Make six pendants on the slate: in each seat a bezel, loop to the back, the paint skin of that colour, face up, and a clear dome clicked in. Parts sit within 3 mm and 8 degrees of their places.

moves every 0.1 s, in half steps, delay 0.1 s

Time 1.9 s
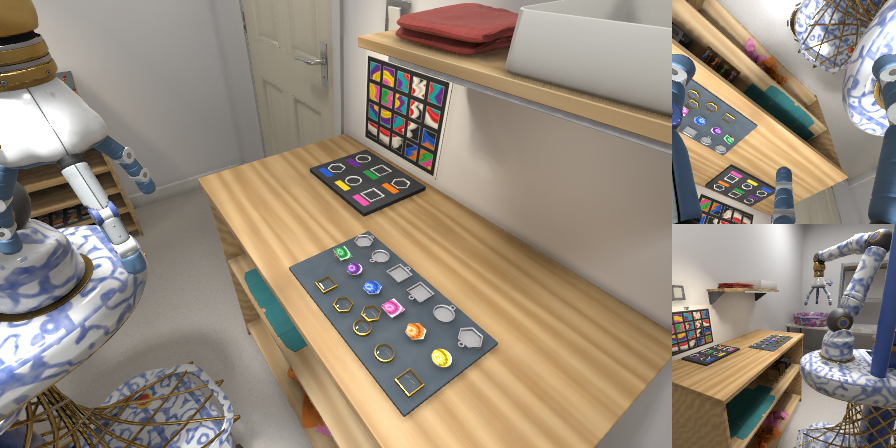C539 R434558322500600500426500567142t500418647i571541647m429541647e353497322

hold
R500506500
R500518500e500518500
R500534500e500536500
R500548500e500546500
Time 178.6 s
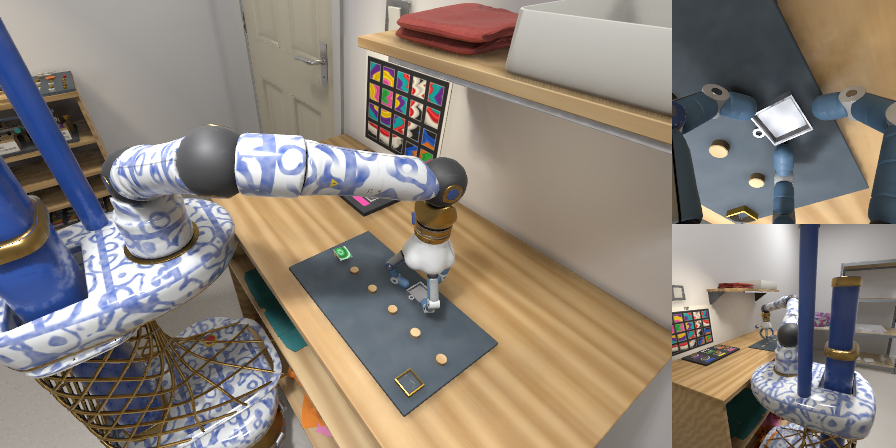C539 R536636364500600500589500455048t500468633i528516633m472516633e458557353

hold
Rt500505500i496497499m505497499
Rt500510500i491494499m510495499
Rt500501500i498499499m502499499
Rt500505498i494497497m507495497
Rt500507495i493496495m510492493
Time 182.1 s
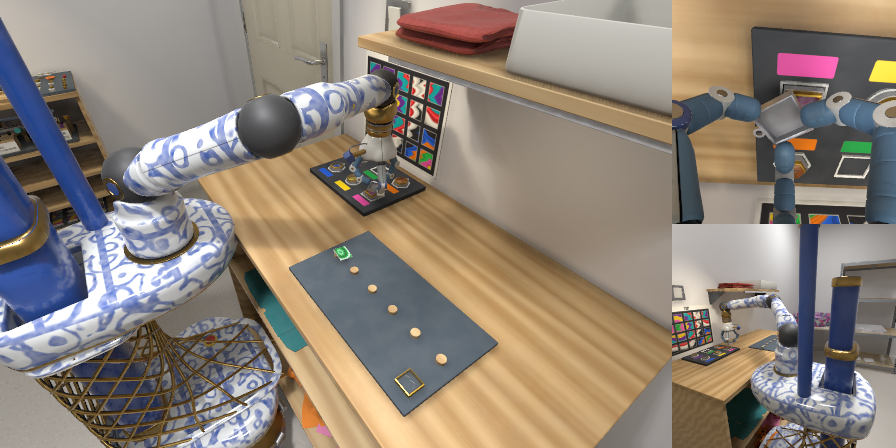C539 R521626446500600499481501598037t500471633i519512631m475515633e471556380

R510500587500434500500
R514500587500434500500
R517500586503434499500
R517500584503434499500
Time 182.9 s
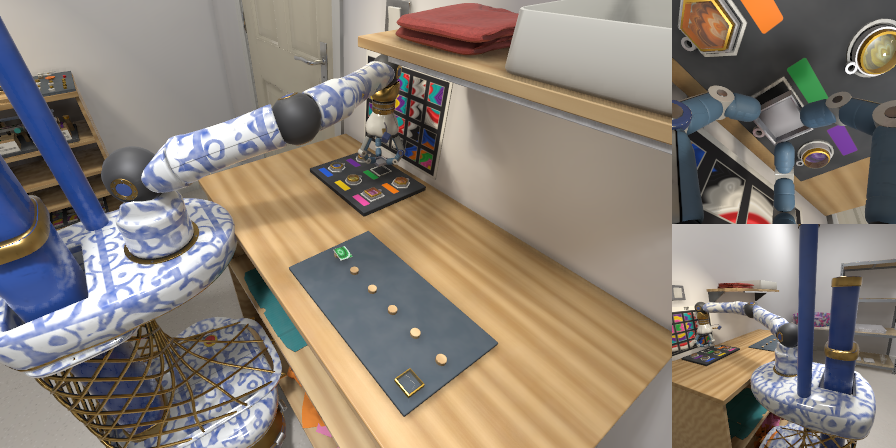C539 R528627479499600500411499546037t500471633i519511631m475515633e477568416

R502510505
hold
hold
Ri497498499
hold
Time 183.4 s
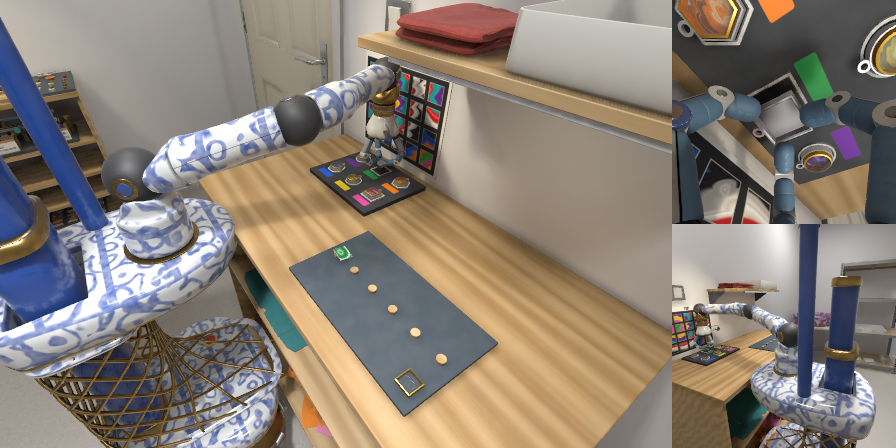C539 R528629480500600500411500545037t500471633i519511631m475515633e477569416

R501502498
R501512498501500498500
R503524499
R503524499501500498500e501502496
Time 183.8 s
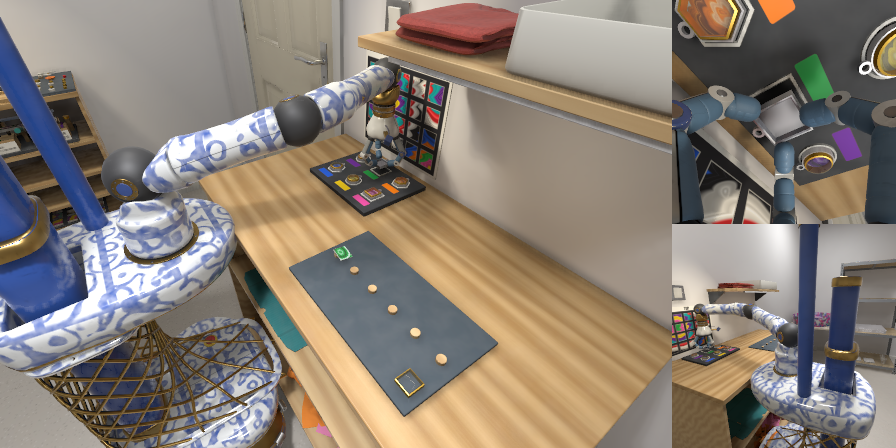C539 R528631480501600500411501545037t500471633i519511631m475515633e478570415

R502518501e499498497
R500510500e499498497
R500506500
hold
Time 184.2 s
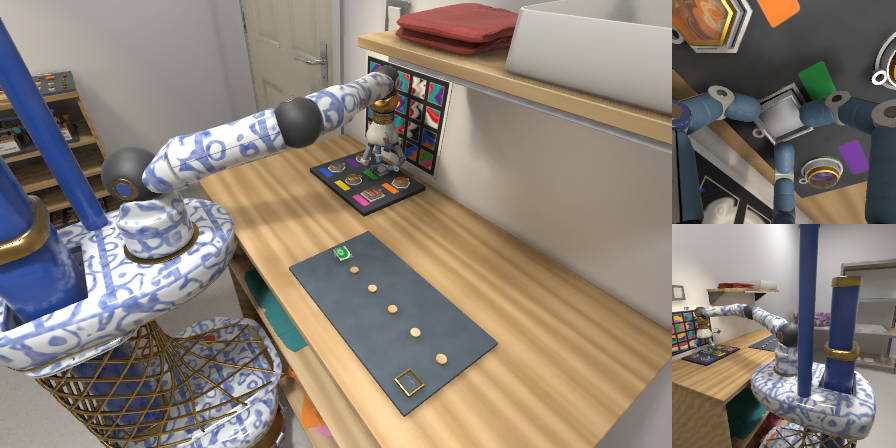C539 R528634480502600501411501545037t500471633i519511631m475515633e478570415

R500500500
hold
hold
Rt500505498i499499500m505494497
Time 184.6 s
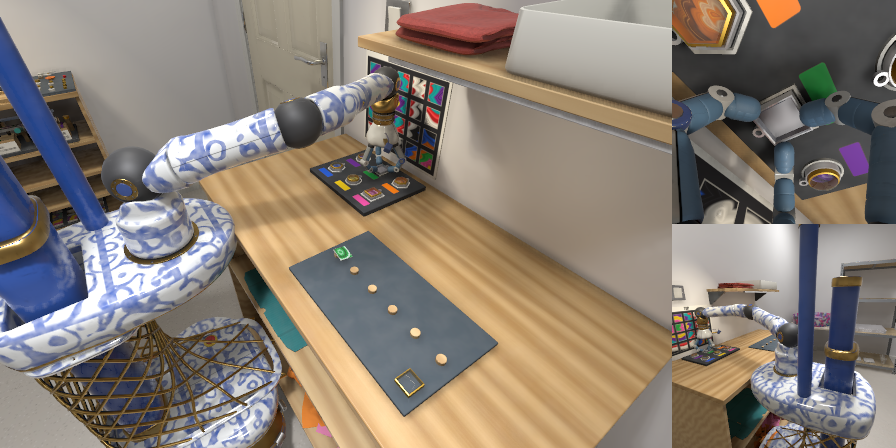C539 R528634480501600501411501545037t500471633i519511631m475515633e478570415

Rt500499500i499500500m501500500
Ri501501500m499500500
Rt500498500i502501500m498501500
Rt500497500i503502500m497501500
Rt500495501i508505502m495503503
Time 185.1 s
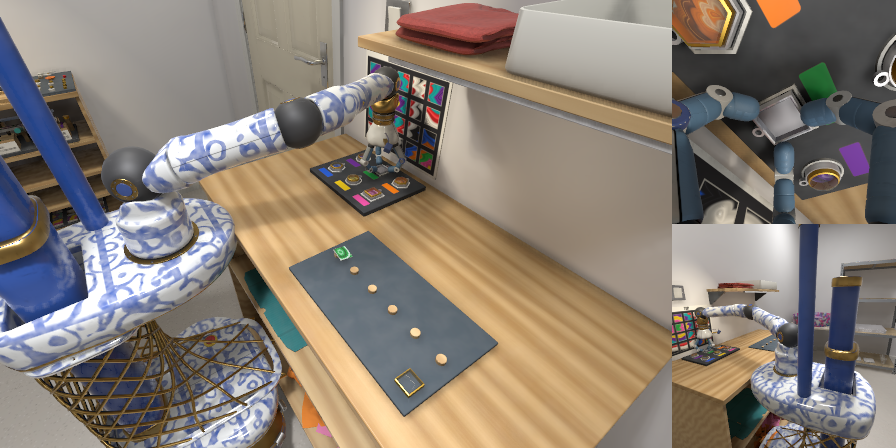C539 R528634480501600501411501545040t500470633i520512631m474515633e478570415

Ri509505504
Rt500498501m498501502
hold
hold
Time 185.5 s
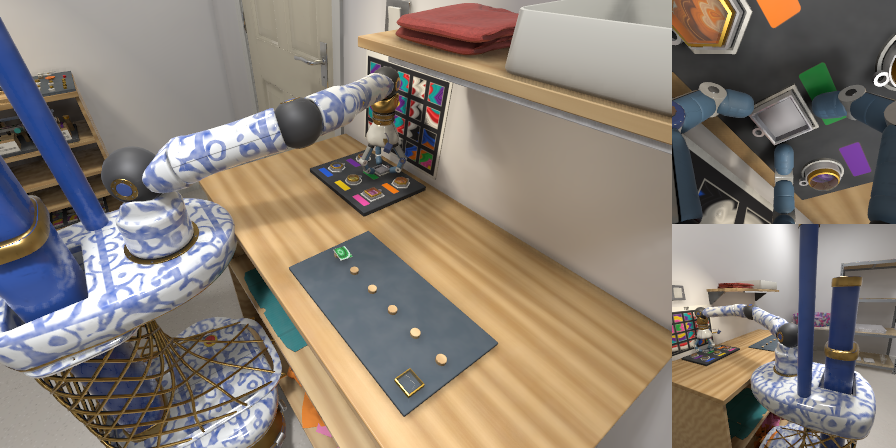C539 R528634480501600501411501545052t500466635i529517635m470517636e478570415

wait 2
R498484499t500502499m501499499
R496466494t500504498i497498499m504498499
R487460472501508503500t500503498i498499497m502499497
R476466446502520507500t500501500i499499500m501500500
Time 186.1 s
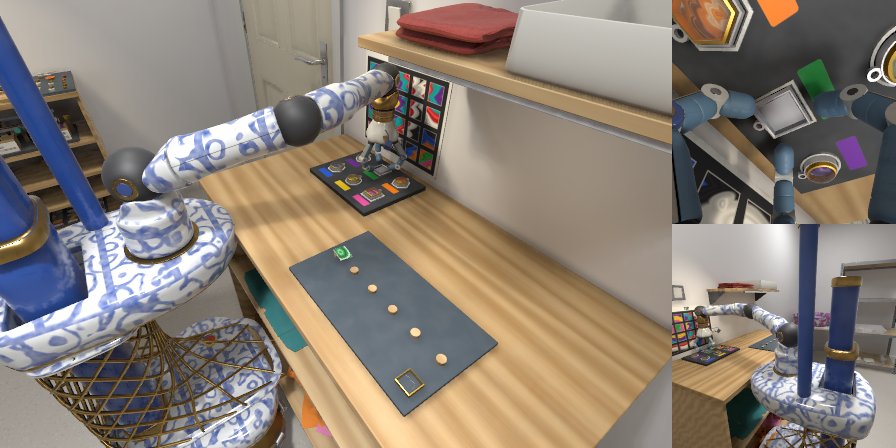C539 R528630479501600501411501545048t500469633i528516635m472516635e477566412

R466476416501528509500t500502500i496498499m504498499
R459488399500534511500t500505498i492496497m508496497
R457496387499538513500t500506497i491495496m509495496
R457500383499540515500t500498500i502501499m498501499
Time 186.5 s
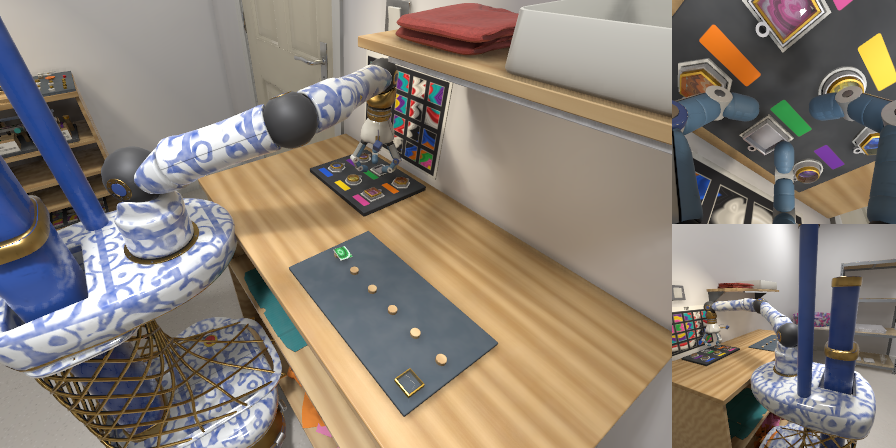C539 R521626464497600502420497561041t500471633i525514633m475514634e476561397

R460500382499540515500i505503501
R462500381499540515500
R465500379496538516500
R467500380496538516500
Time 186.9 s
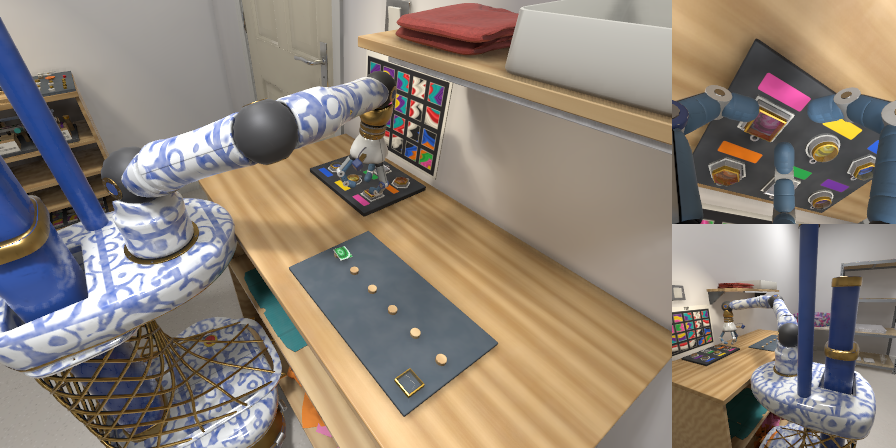C539 R511626437488599504445490583044t500469633i526515632m474515633e467555369

R472500378494540515500
R474500379494540515500
R477500382494538515500
R479500387492536514500
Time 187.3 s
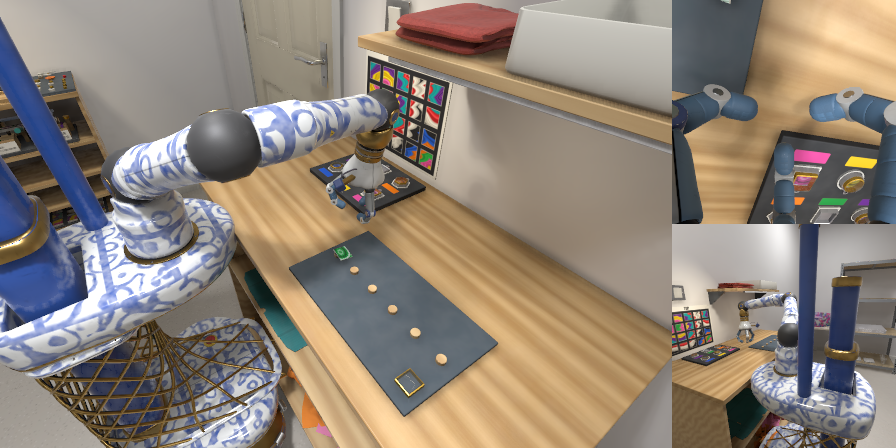C539 R505626415481598505468489594045t500469633i526515632m474515633e459553357

R484500402493530512500
R489504421494524510500
R494514448495516507500
R498522478
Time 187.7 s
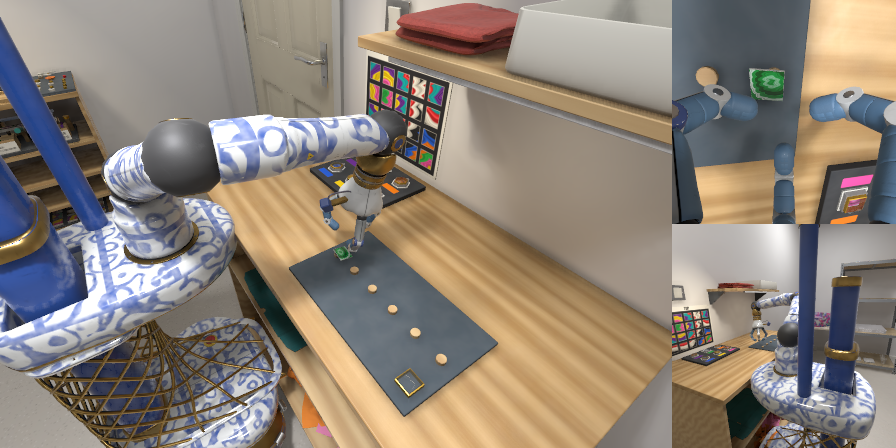C539 R501626393473596507492491599045t500469633i526515632m474515633e449553347

R500518496
R500506500
R500500500
hold
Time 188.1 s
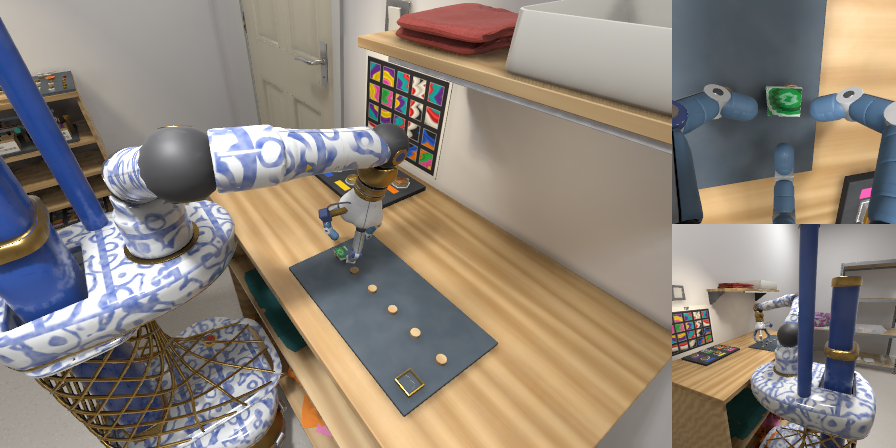C539 R501629391473596507494491599045t500469633i526515632m474515633e450554346

R500502500499500502500
R496516500
R490532503497500503500
R491530501
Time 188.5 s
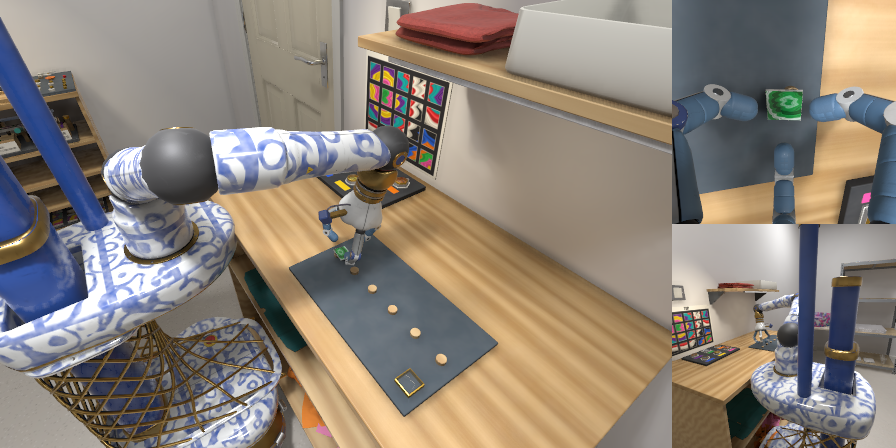C539 R500632391472596506494492599045t500469633i526515632m474515633e450554346

R493520502
R496510500
R498508499
R500504500
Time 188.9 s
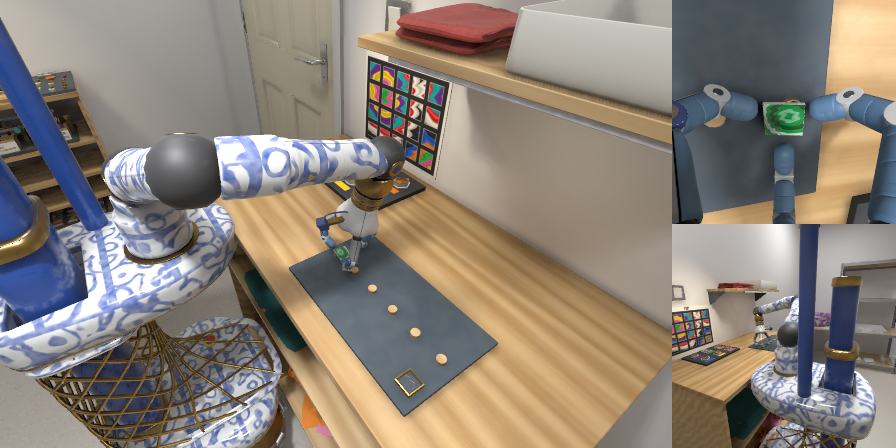C539 R499635391471596505494493600045t500469633i526515632m474515633e451556346

hold
hold
Rt500504500i495497500m505497500
Rt500510500i491494500m509494500
Ri490494500m510494500
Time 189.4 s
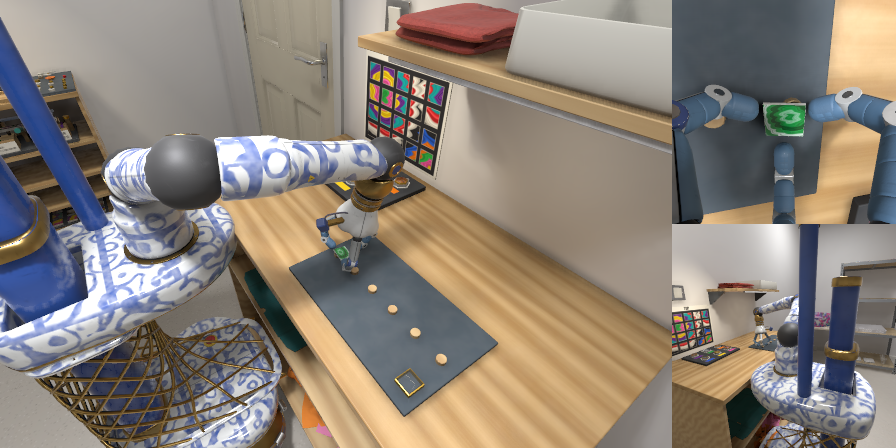C539 R499636391471596505494493600037t500473633i523513633m477513633e451556346

Rt500505500i496498500m504498500
Rt500501498i498498497m501500498
Rt500502497i496497495m501499497
hold
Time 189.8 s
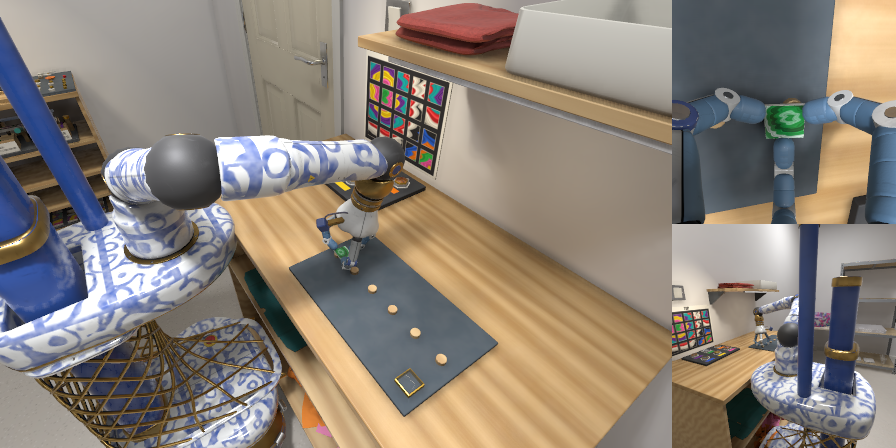C539 R499636391471596505494493600032t500475633i521513633m481511632e451556346

Rt500504499i495495498m503498499
hold
hold
Rt500505498
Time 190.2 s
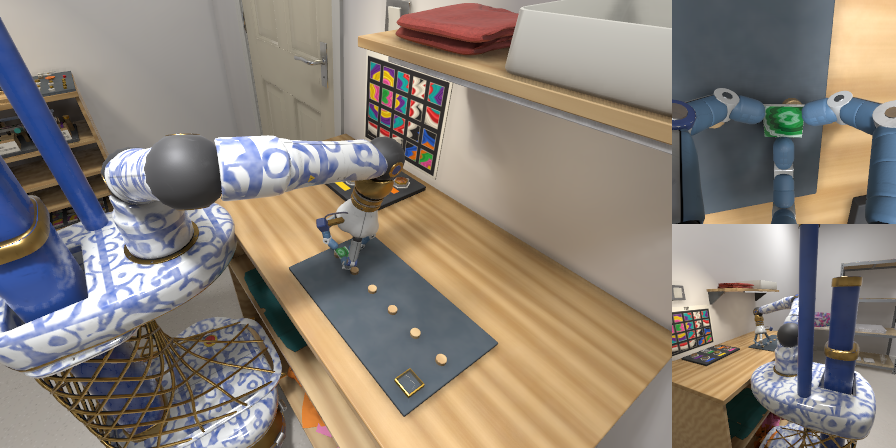C539 R499636391471596505494493600031t500475633i520513633m481511632e451556346

R500492500
R500474500i496495497
R504460517498508499500
R512454541494520498500m503499498
R522462572489534496500
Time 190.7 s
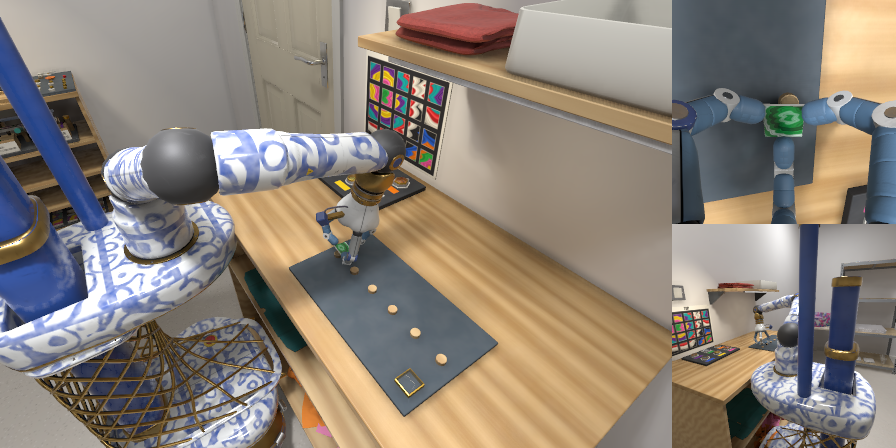C539 R500630394472596505498494600031t500475633i520513633m481511632e451552349

R529478597486548492500
R534492612484556492500
R537498617486558492500
R539500618486558491500
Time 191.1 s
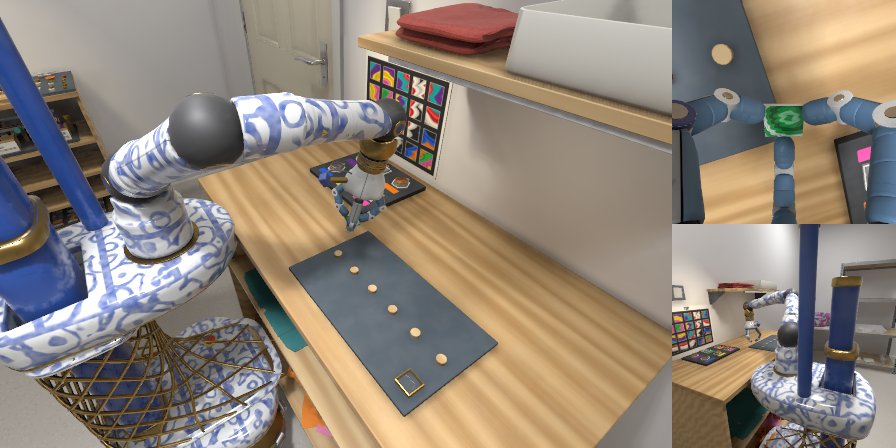C539 R505626411477597504527503596031t500475633i520512633m481511632e457548360

R537500617489558489500
R536500619489560489500
R537500615490560488500i496494497
R537500615492560488500
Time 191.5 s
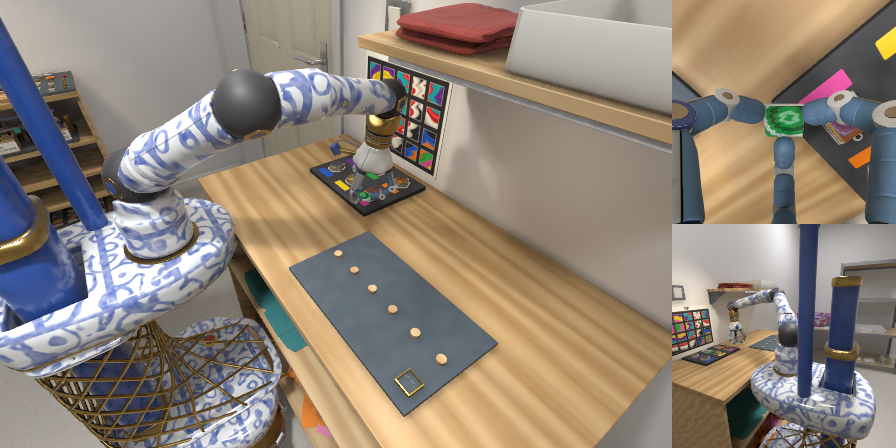C539 R514626435484599502565509576031t500475633i520512633m481511632e466547380

R537500617494558489500
R537502617494558489500
R536502614494558487500e516534603
R535500605496556488500e512542597
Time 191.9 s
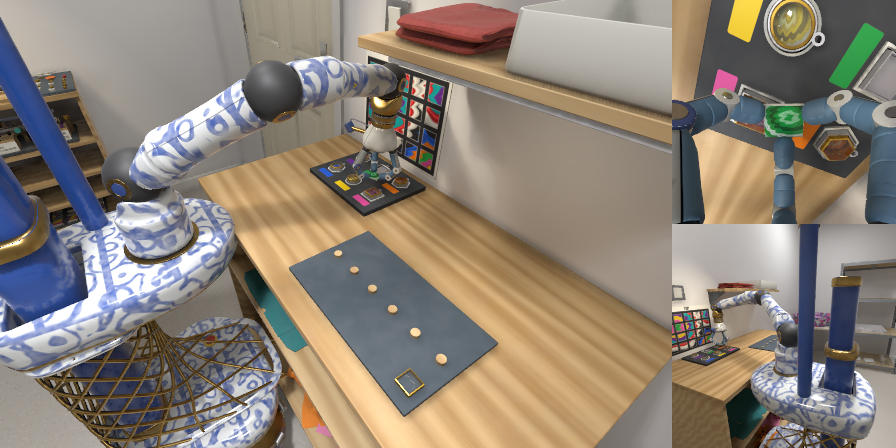C539 R523626462493600500593507537031t500475633i521512633m482511632e472552407

R530502591497548490500e504542589
R523508564499534491500
R512520535500518494500
R506522511
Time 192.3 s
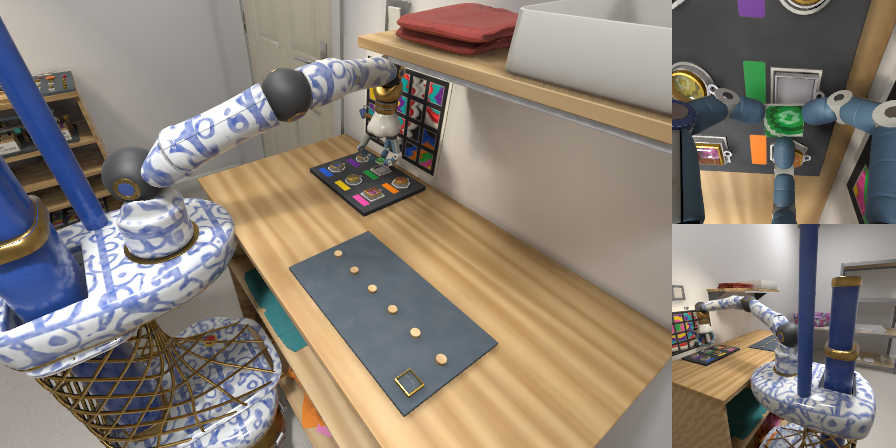C539 R528627478498600499600502509031t500475633i521512633m482511632e473558421

R504512501500502500500
R500502500
R500500500501500498500
hold
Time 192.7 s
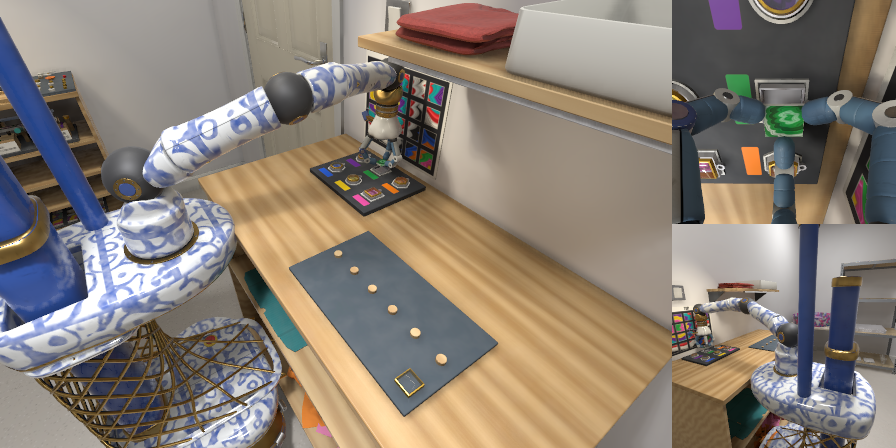C539 R529629480499600500600501505031t500475633i521512633m482511632e473560422

hold
hold
R498506499500502500500
R496514499500504500500
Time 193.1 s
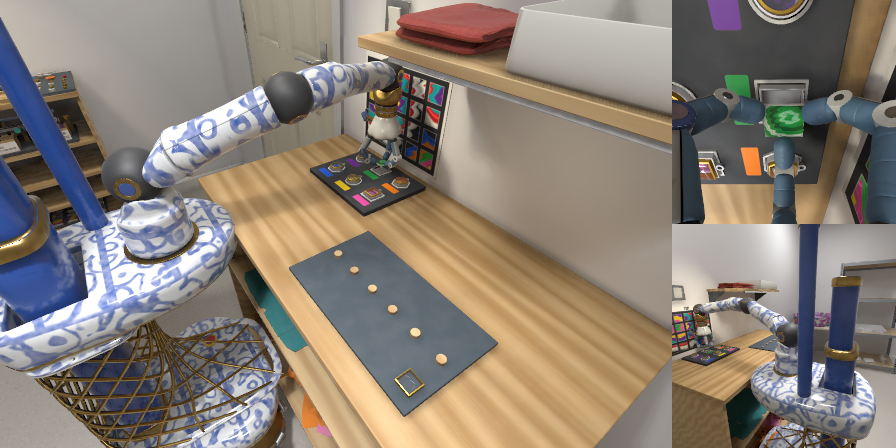C539 R529630480500600500600500505031t500475633i521512633m482511632e473560422

R498518499
R500514500
R500510500
R498508499
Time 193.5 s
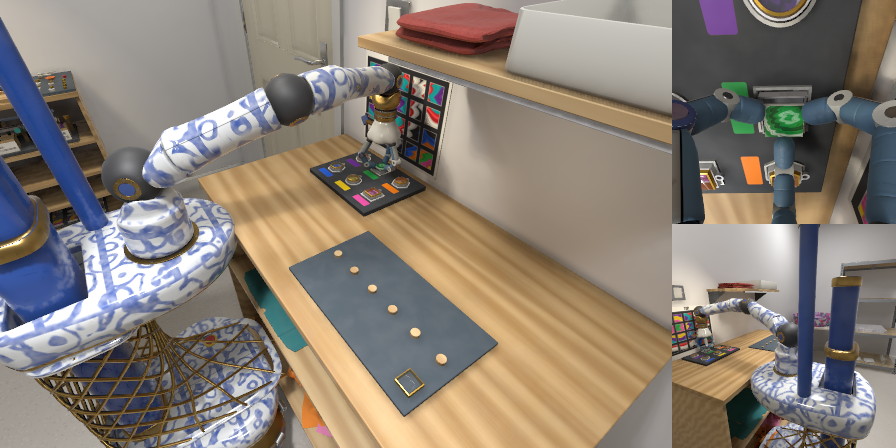C539 R529633480500600500600500504031t500475633i521512633m482511632e474561421

hold
Rt500505497m502499499
hold
hold
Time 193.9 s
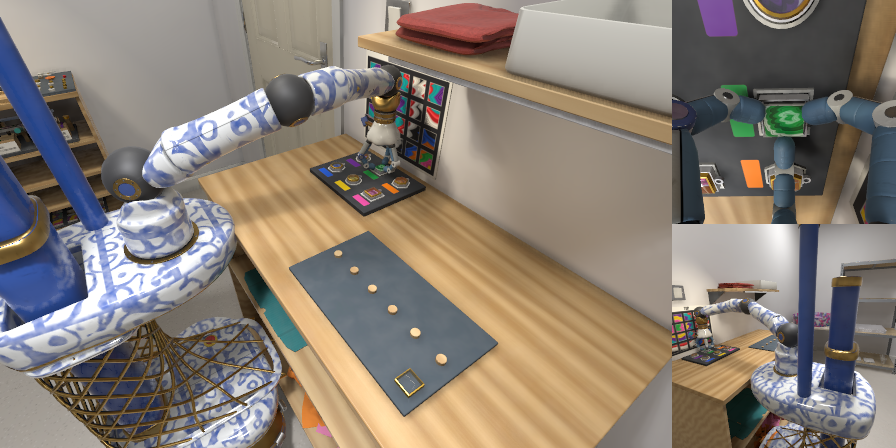C539 R529634480500600500600500504031t500475633i521512633m482511632e474561421

Rt500502499i498497499m501499500
Rt500500501i499500500m500500499
Rt500499500i501500500m499501500
Rt500498500i502501500m498501500
Rt500497500i503501500m497502501
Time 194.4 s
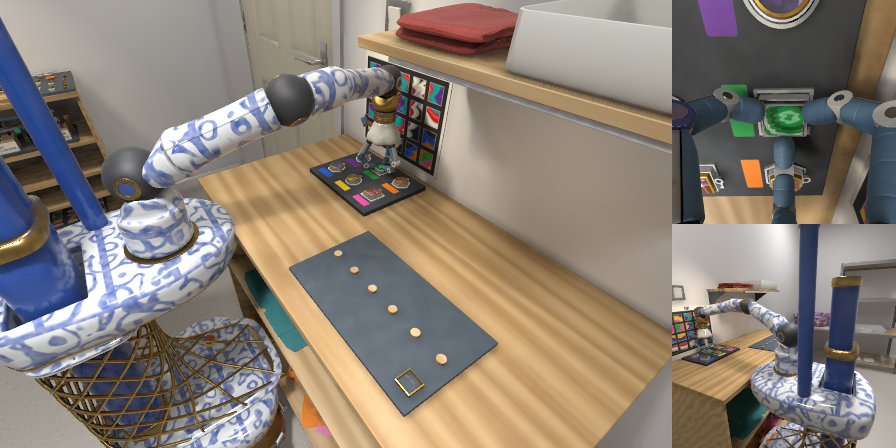C539 R529634480500600500600500504031t500475633i520513633m482511631e474561421

Rt500496500i503502500m497502500
Rt500495500i505503500m494503501
Rt500495500i504502500
Rt500498500
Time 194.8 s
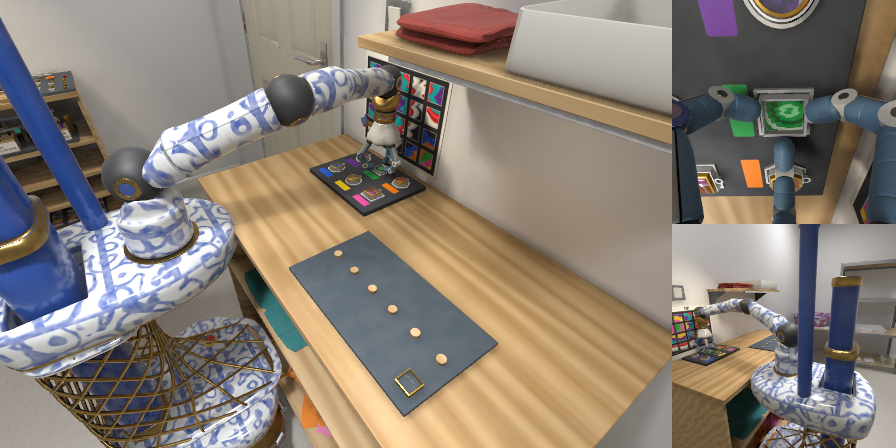C539 R529634480500600500600500504039t500471633i524514633m478513632e474561421

Rm498501500
Rt500501500
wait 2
R500482500m499500501
R500466494m499500501
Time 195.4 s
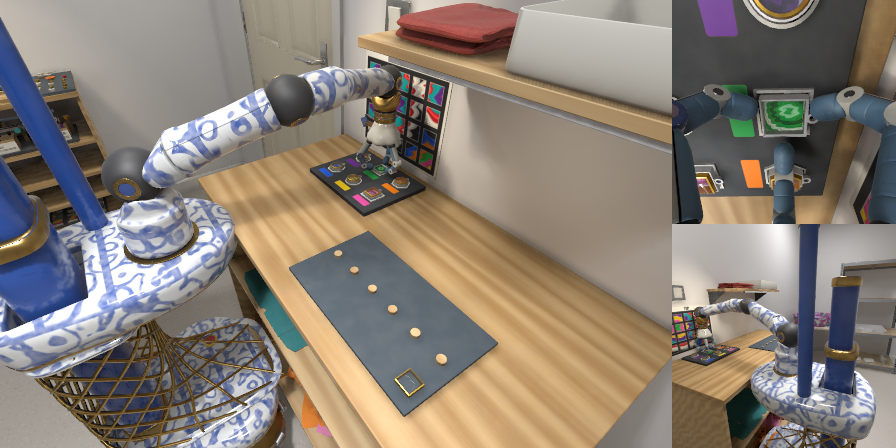C539 R529634480500600500600500504045t500469633i526516633m474515632e474561421

R499460468500498500500m499500500
R499468435500494500500
R498480405499490502500
R498490388499488502500
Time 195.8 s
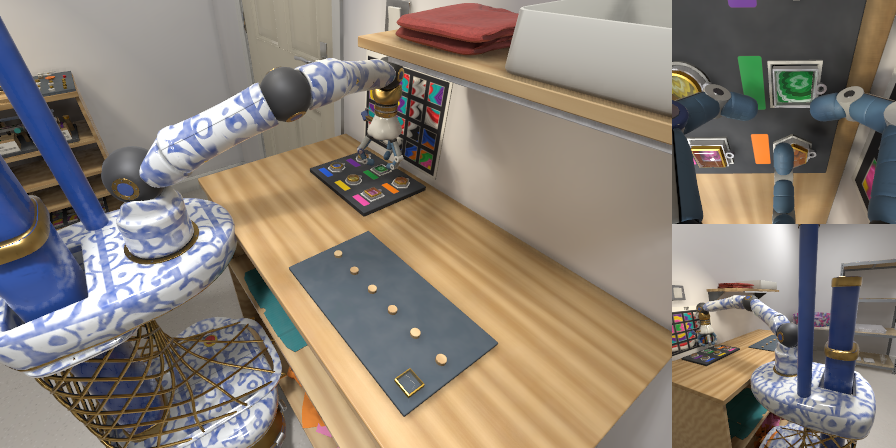C539 R529627473500600500600500506045t500469633i527516633m473515633e473555415

R498498377499488502500
R496498376500488500500
R496500376500488500500
R497498373499488502500
